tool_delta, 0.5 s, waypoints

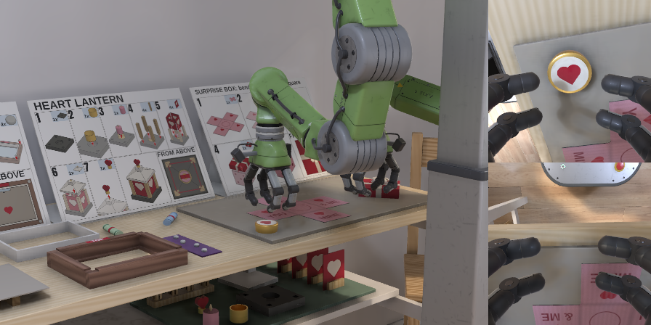R 283 439 1761, 2 100 -1, -76 0 -64, 46, tips 18 -31 131, 18 31 130, -18 31 130, -18 -31 130. L 56 446 1670, 1 100 0, -49 0 87, 50, tips 18 33 132, 18 -33 133, -18 -33 133, -18 33 133. Base. Camera 504, 0 20 98, 100 0 0

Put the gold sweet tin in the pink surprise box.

R500500500500500500501t500500500i500500500m500500500r500500500 L509500544500501500501t500501501i500500501m500500501r500500501 B500500500
